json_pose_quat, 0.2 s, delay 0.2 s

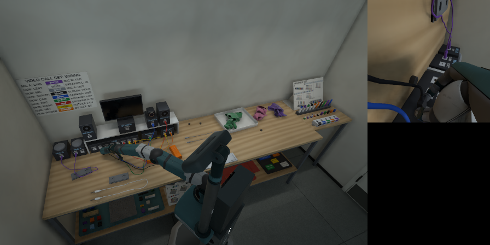R 909 176 46, 71 -40 -57, 49 87 -1, 8, tips 16 29 124, 16 60 126, 7 45 62. Base. Camera -243 586 1282, 49 -58 -66, -74 -67 3
{"arm": {"position": [0.909, 0.176, 0.046], "rotation": [0.446, 0.221, 0.859, -0.120], "gripper": 0.008, "thumb": [0.016, 0.029, 0.124], "index": [0.016, 0.060, 0.126], "middle": [0.007, 0.045, 0.062]}, "base": [0.000, 0.000, 0.000]}

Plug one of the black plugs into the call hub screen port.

{"arm": {"position": [0.911, 0.174, 0.045], "gripper": 0.000, "thumb": [0.018, 0.055, 0.114], "index": [0.021, 0.035, 0.115], "middle": [0.007, 0.045, 0.063]}, "base": [0.000, 0.000, -0.001]}
